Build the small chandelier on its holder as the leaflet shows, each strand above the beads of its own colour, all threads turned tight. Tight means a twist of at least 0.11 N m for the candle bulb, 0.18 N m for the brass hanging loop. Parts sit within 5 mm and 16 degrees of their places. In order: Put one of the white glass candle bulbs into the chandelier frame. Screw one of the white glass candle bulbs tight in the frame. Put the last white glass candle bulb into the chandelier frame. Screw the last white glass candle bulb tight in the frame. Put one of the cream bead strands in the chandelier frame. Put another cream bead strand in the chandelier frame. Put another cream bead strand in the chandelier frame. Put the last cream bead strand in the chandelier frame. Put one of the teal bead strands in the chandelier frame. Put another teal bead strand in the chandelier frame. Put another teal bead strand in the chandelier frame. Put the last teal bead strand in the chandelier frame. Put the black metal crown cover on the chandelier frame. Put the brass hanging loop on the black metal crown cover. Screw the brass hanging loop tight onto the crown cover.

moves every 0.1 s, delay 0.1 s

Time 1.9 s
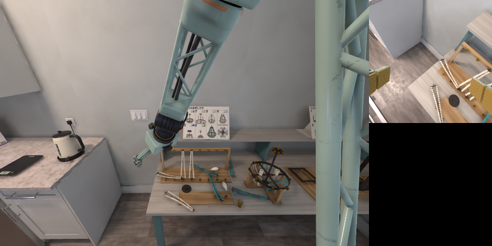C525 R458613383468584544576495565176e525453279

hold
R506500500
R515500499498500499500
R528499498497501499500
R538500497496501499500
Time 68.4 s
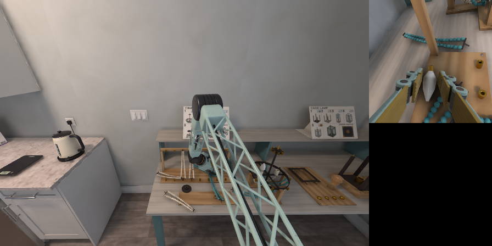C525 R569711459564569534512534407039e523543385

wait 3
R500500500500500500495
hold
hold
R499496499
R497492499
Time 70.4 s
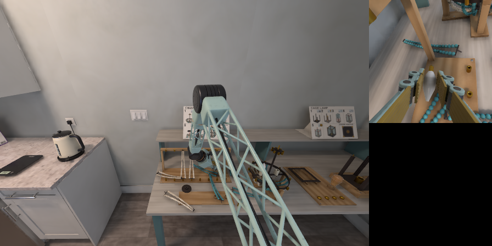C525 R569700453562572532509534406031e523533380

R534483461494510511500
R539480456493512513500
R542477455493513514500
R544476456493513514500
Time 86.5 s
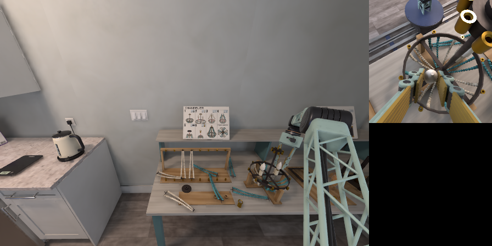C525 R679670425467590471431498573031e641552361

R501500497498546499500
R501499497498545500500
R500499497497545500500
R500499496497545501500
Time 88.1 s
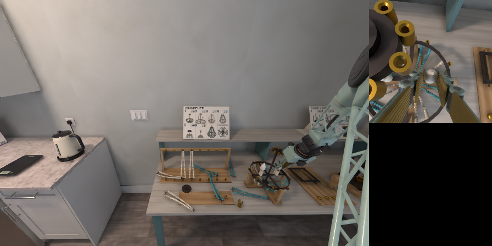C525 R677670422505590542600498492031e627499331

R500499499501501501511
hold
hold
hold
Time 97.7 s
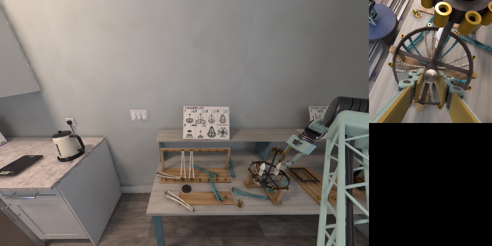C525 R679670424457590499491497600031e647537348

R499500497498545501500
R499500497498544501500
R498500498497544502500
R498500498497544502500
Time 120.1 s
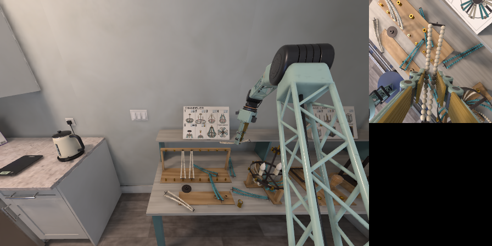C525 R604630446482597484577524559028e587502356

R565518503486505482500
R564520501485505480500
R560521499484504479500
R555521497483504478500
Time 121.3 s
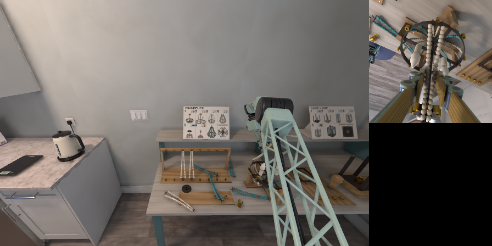C525 R654647442524580445592500540028e598546381

hold
R500501500
R500502500
R500504500
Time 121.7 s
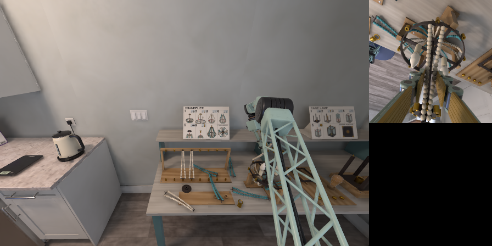C525 R654647442524580445592500540028e598546381

R501504500501500500500
R501504500
R500504500
R500505500
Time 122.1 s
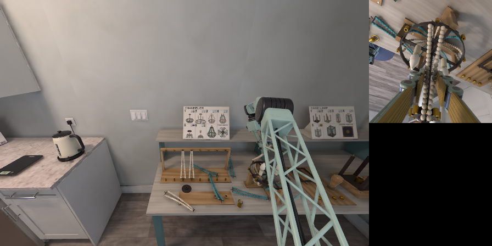C525 R655648442524580445592500540028e598546381

R500505500
R500505500
R500505500
R500505500
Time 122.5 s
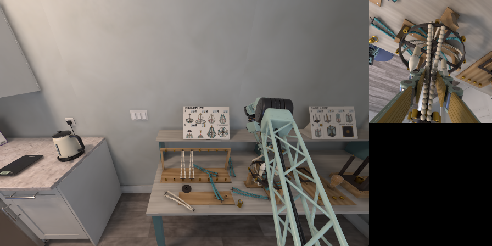C525 R655651442524580446592500540028e598547381

R500504500
R500504500
R500504500
R500503500
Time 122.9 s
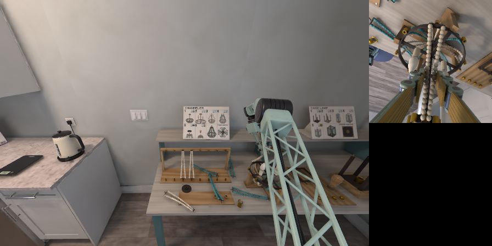C525 R655652442524580446592500540028e598548382

hold
hold
R500501500500500500510
R500501500500500500508
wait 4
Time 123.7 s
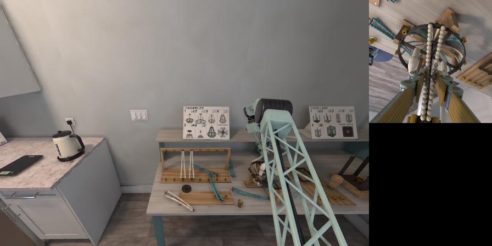C525 R655653442524580445592500540028e598548382

hold
hold
R499499501
R498493505
R495485510
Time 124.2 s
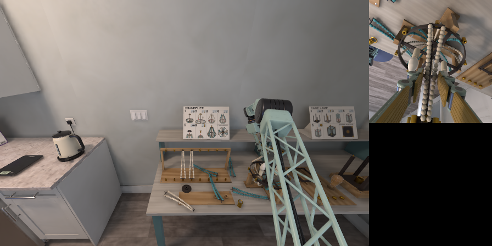C525 R655653442524580445592500540036e598548382

R492477515500499501500
R489473518501496503500
R487477514502491509500
R485484506503486514500
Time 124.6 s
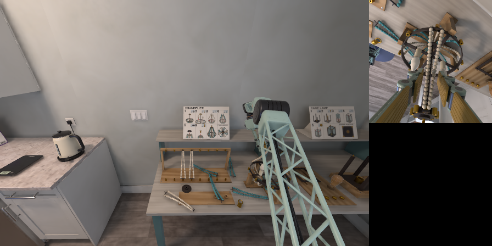C525 R652645448524581447591501542036e596550383

R483491500505483517500
R479495498506482517508
R475495497507481516500
R472496497507480516500
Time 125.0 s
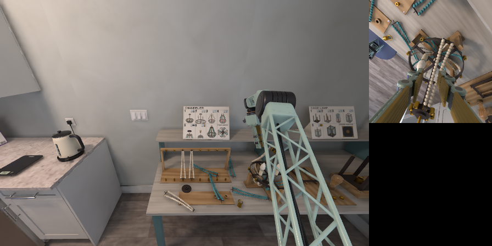C525 R645640449517588456577516562036e595537378

R467497496507479514500
R464500496507478512500
R459503496506477510500
R457504496505476508500
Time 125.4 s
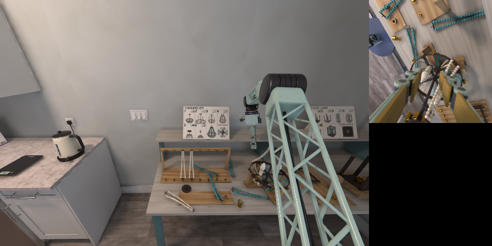C525 R632640447512594468551522583044e589519369

R454506496504476507500
R453507495504476506500
R453508496504475505500
R451508496504475505500
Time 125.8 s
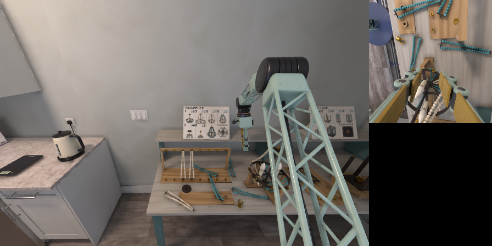C525 R613643446513597477516520597044e578507362

R450507496505475505500
R451508496505476505500
R450507496504476505500
R449508496504475505500
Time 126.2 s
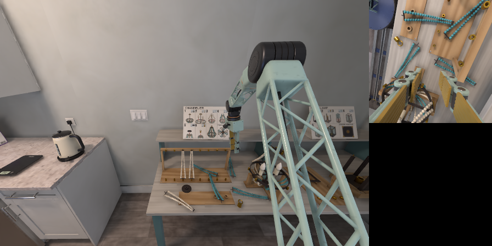C525 R593646444515598488480514597044e567498357

R448509496504475504500
R448508495505475504500
R447509496504475504500
R447509495504475504500
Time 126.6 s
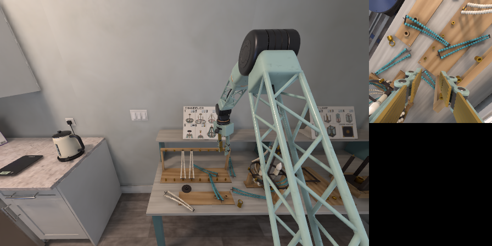C525 R572650443513599499446508584044e556491351

R447510498505475503500
R448510498505475502500
R448510499505475502500
R449510500505475501500
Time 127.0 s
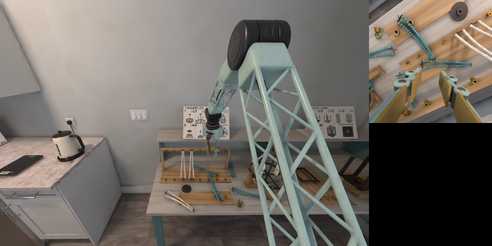C525 R550654441510599509419502559044e545488348

R450509500505475501500
R450510501506475501500
R452512503506476500500
R454514503506477500500
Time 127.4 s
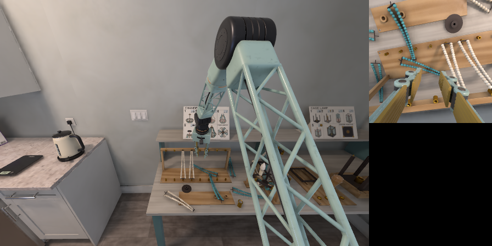C525 R529658442505598519404500527044e535488346

R464520505505483500500
R478527506503489501500
R490528507
R497524507
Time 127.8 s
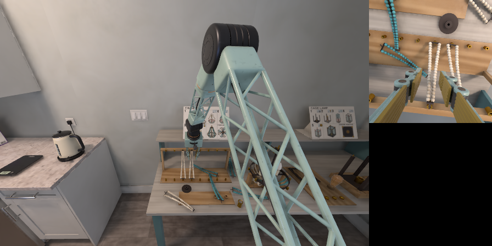C525 R514666443502597526400501501044e527491350

R500514503
R501505501501500501500
R501500500
R500500500
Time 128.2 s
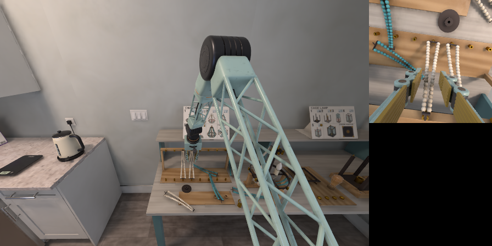C525 R513672445500596526400500500044e527496354

hold
hold
R500506502
R501513504499500500500
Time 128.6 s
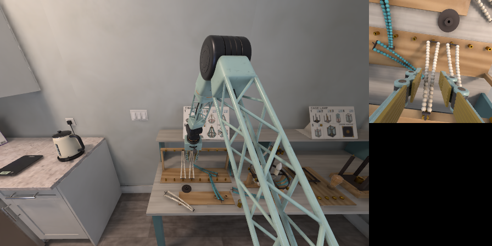C525 R513672445500596527400500500044e527496354

R501519505
R501519505
R500515504500500499500
R500512504
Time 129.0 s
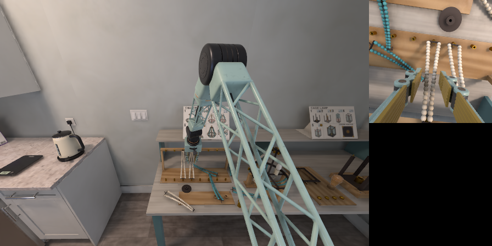C525 R513679447500597526400500500044e526500358

hold
R500502501
hold
hold
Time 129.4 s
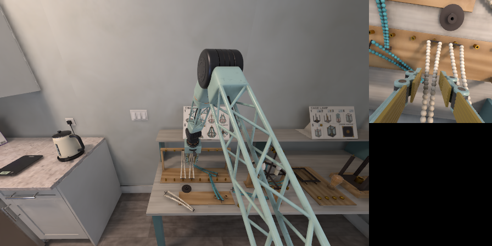C525 R513682448501597525400501500044e526503360

R500500500500500500460
R500500499500500500460
R500500500500500500460
R500500500500500500466
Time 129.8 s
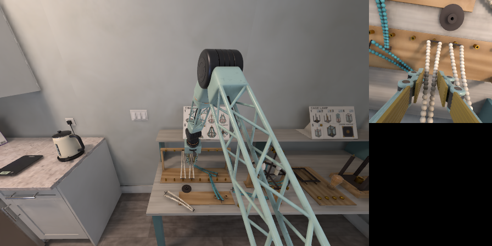C525 R513682448501597526400501500030e526503360

hold
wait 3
R500498500
R500494500
R500489500
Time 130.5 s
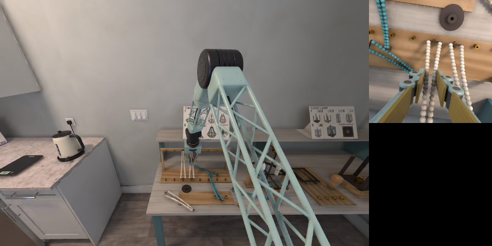C525 R513682448501597526400501500029e526503360

R500485500
R500487500
R500493500
R500499500
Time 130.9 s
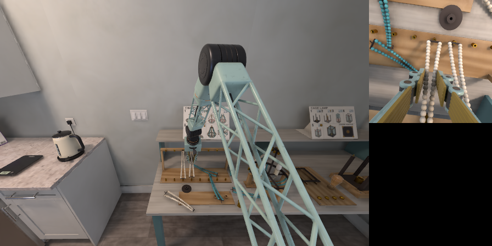C525 R513677448501597526400501500029e526500358

hold
hold
R500498490
R503495481
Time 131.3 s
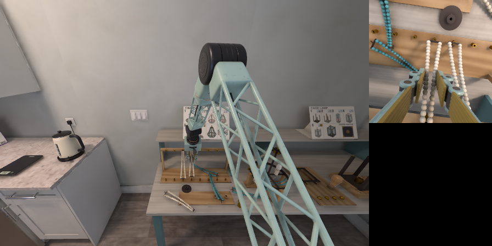C525 R513676448501597526400501500029e526500357

R516490477500499500500
R532489479497498499500
R548488480495497499500
R556487480495497498500
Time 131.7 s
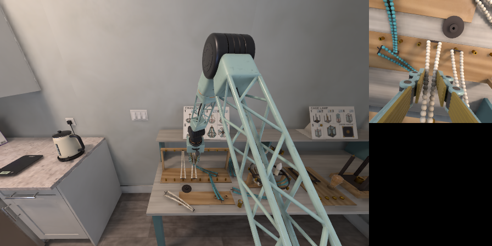C525 R519673440501597526400501499029e530494352

R561485479495496498500
R561485479495496498500
R562485479495496498500
R562486480496496498500
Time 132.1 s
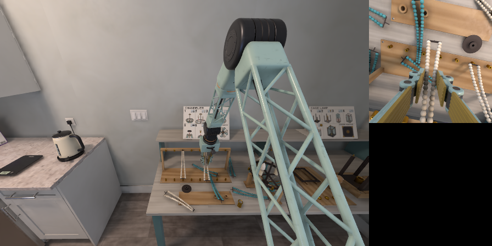C525 R543668431500598521400502493029e545487347

R562486480496496498500
R562486481497496498500
R562486482498496499500
R563487482498496499500
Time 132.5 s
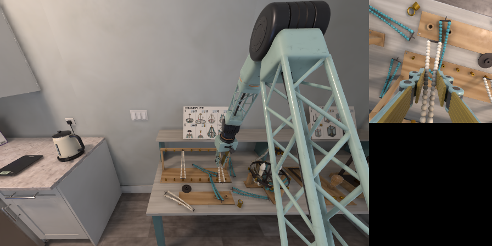C525 R568662423500598517401502486029e561482340

R564487482498496499500
R563487482498495499500
R563487482499495499500
R563488481499496499500
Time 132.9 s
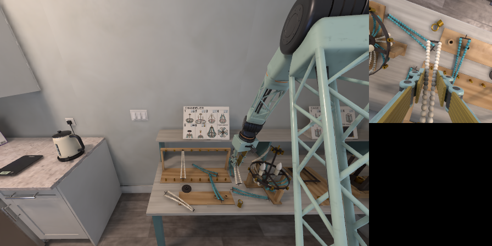C525 R593656415498599516402501479029e576478333

R563487482500496499500
R563488484500496499500
R564489485500495499500
R564491487500495500500
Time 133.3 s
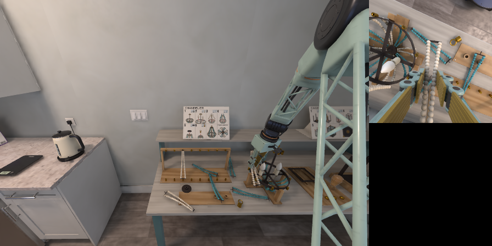C525 R619651408496599516404501473029e590477325

R565492490501495500500
R565494493502496501500
R564496495503496501500
R562498497504496501500
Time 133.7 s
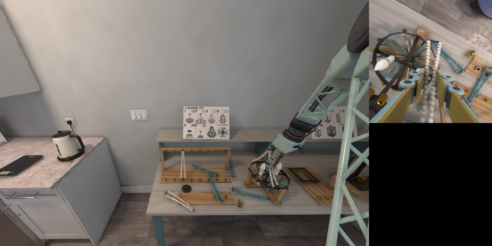C525 R645647403493598517406499466029e605479321

R555499498505496500500
R545501500504497499500
R525506507503499499500
R508510512
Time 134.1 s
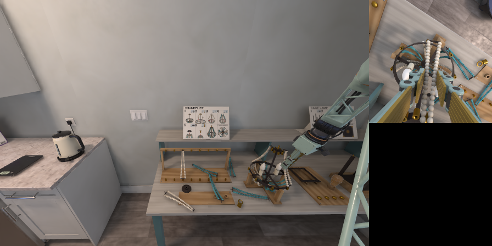C525 R668647402489597522408498460029e620485318

R499509510501500498500
hold
hold
hold
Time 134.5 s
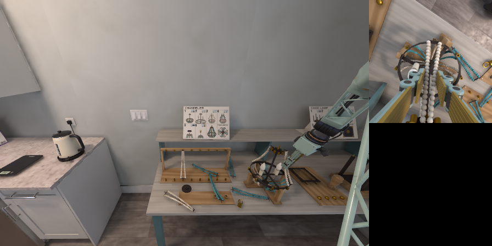C525 R670650405490597523408500460029e622488321

hold
R499501501
R499503501
R499505501
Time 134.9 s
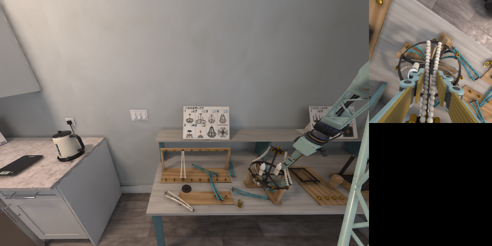C525 R670650405490597523408500460029e622488321

R499505501500501500500
R500505501
R500504500
R500504500
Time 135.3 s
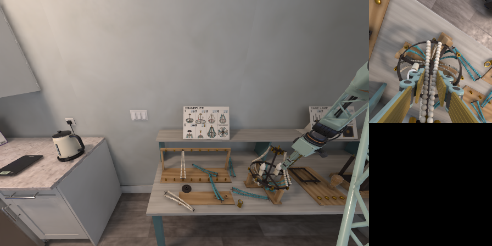C525 R670652406490597523408500461029e622489321

R500505500
R500505500
R500505500
R500504500
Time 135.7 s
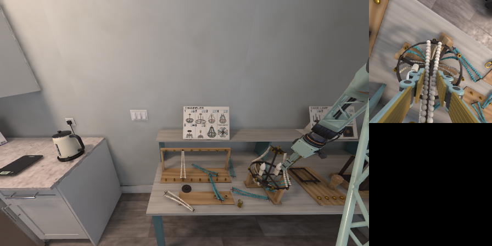C525 R670654406490597523408500461029e623489322

R500505500
R500505500
R500504500
hold
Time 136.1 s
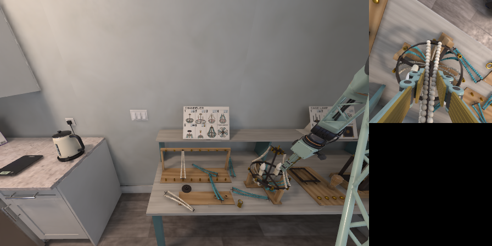C525 R670656406490597523408500461029e623490323

hold
R500502500500500500510
R500502500500500500508
hold
hold
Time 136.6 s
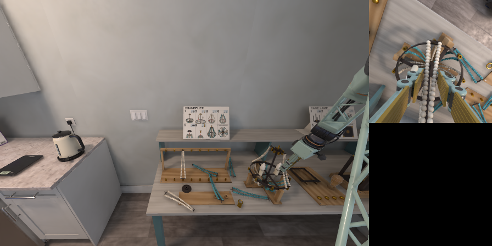C525 R670657406490597523408500461039e624491323

R500498499
R500492498
R502483495
R505477488499500500500
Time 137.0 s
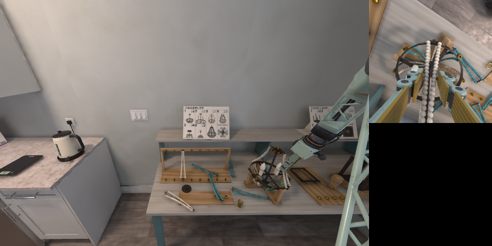C525 R670656405490597523408500461037e623490323

R508477479498500499500
R512482469498500498500
R511488465498500498500
R500502480499500501500
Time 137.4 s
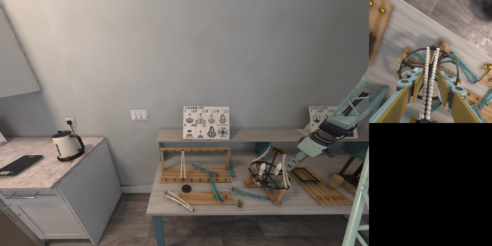C525 R673647397492597522408501461037e621484315

R488513500501500503500
R488514508
hold
R499499500
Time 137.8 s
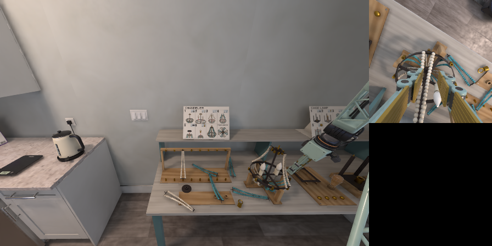C525 R671649394490597523408500461037e622483314

hold
hold
hold
R500498500
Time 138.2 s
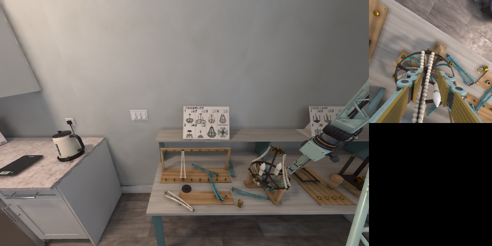C525 R671649394490597523408500461037e622484314

R500494500e500494500
R500487500e501487500
R500480500e501480500
R500475500e499477499
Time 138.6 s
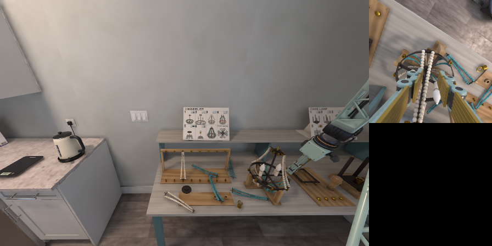C525 R671649394490597523408500461037e621484314

R500473500e499476498
R500474500e499477498
R500479500e500479500
R500480500e501480501
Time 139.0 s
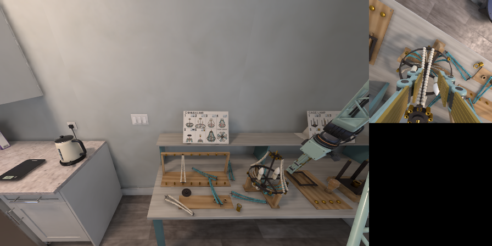C525 R671647394490597523408500461037e621484313

R500480500e501479501
R500478500e501478500
R500478500e500478500
R500479501e501479500
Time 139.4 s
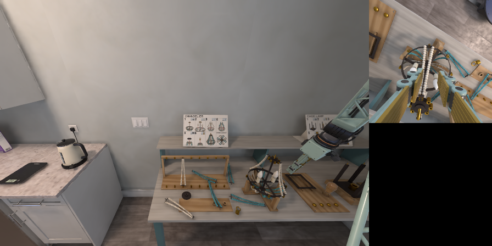C525 R671648394490597523408500461037e621484313

R500478500e500479500
R500479500e501479500
R500479500e501479500
R500482500e502480501
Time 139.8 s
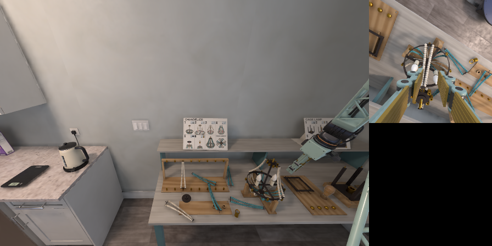C525 R671648394490597523408500461037e621484313

R500488500e503484502
hold
R500499500
hold
